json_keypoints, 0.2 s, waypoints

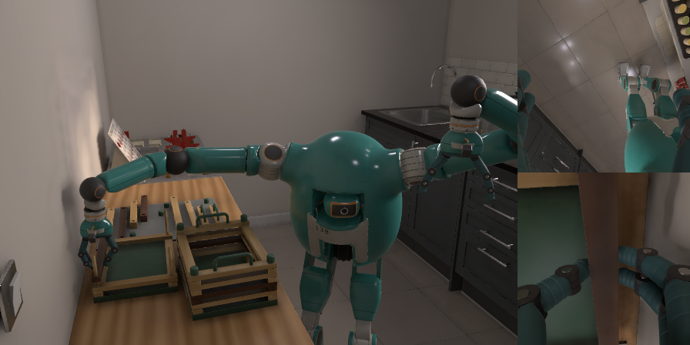R 493 -660 880, 0 -6 -100, 52 -85 5, 19, tips 0 -19 145, 12 18 146, -12 18 147. L 399 313 1169, 0 0 -100, 0 -100 0, 126, tips 0 75 145, 12 -74 147, -12 -74 147. Base. Camera 1504 189 1552, -90 -30 -31, -31 95 -2
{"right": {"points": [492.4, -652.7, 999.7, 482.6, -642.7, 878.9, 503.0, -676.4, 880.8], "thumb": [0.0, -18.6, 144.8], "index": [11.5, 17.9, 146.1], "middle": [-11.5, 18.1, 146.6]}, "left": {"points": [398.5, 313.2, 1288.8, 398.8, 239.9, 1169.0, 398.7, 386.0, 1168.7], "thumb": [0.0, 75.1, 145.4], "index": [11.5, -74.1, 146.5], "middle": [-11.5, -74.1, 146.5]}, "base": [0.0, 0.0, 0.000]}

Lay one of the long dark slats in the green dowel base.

{"right": {"points": [492.3, -652.6, 982.6, 486.3, -648.9, 862.2, 499.2, -670.2, 863.5], "thumb": [0.0, 9.5, 130.8], "index": [11.5, -6.0, 135.3], "middle": [-11.5, -6.9, 135.6]}, "left": {"points": [398.3, 313.3, 1288.8, 398.7, 240.1, 1169.0, 398.6, 386.2, 1168.7]}}
